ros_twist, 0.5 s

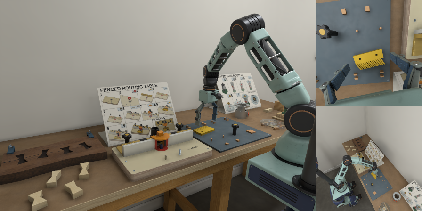R 521 -46 62, 0 0 -100, -15 99 0, 134. Base. Camera -291 760 474, 82 -50 -28, -51 -86 2

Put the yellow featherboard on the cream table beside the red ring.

twist: {linear: {x: 0.000, y: -0.006, z: -0.046}, angular: {x: 0.00, y: 0.00, z: 0.00}}
gripper: {position: 0.134}
cmd_vel: {linear: {x: 0.000, y: 0.000}, angular: {z: 0.000}}
